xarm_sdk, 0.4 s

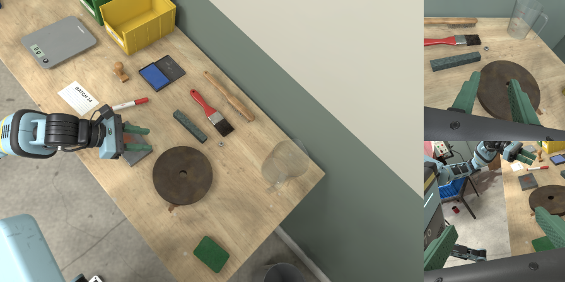R 440 -183 294, -11 93 -36, 99 8 -9, 110. L 579 248 170, 74 -47 -48, -52 -85 5, 40. Camera 429 -24 897, 37 19 -91, 73 -67 15
right.set_servo_cartesian([439.7, -183.5, 294.2, -165.8, -68.1, 81.5])
right.set_gripper_position(850)
left.set_servo_cartesian([578.9, 247.5, 170.4, 174.4, -61.3, -26.3])
left.set_gripper_position(310)

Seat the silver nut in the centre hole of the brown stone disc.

right.set_servo_cartesian([439.9, -183.5, 294.2, -165.7, -68.2, 81.5])
left.set_servo_cartesian([663.6, 203.2, 134.4, 173.1, -51.6, -18.3])
